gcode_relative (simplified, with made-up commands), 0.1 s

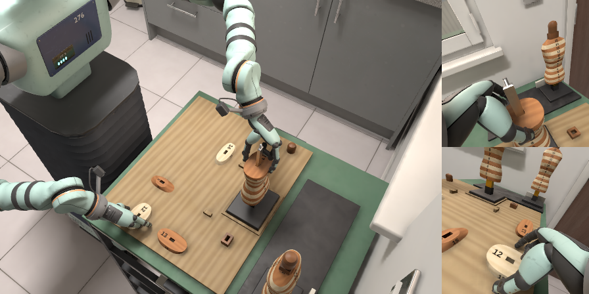R 420 -201 24, 2 45 -89, 100 -5 0, 45, tips 13 0 104, 13 79 105, 6 36 63. L 656 4 222, 4 -45 -89, -100 -9 0, 34, tips 12 -7 105, 13 -70 105, 6 -38 53. Base. Camera 856 -448 983, -32 48 -82, 83 55 -1

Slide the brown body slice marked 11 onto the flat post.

T1 G91 G1 X0.0 Y0.0 Z0.0 A0.0 B0.0 C0.0 S44.3
T1 M100 (thumb) -0.1 1.8 0.1
T2 G91 G1 X0.0 Y0.0 Z0.0 A0.0 B0.0 C0.0 S18.2
T2 M100 (thumb) -1.2 2.2 0.3
T2 M100 (index) -0.2 -2.1 0.5
